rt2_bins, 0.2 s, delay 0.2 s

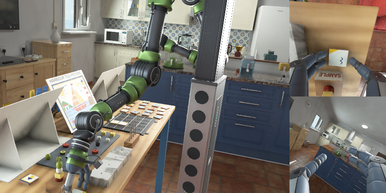R 386 -391 482, 43 -89 16, -78 -27 57, 54, tips 0 -36 145, 12 35 147, -12 35 147. L 136 668 24, 0 -1 -100, -13 99 -1, 54, tips 0 36 146, 12 -35 146, -12 -35 146. Base. Camera -377 1320 588, 40 -88 -26, -90 -43 9

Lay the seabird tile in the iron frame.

0 128 128 128 128 128 128 145 128 128 128 128 128 128 128 128 128 128 128 128 128 128 128 148 128 126 128 128 130 128 128 130 128 128 128 128
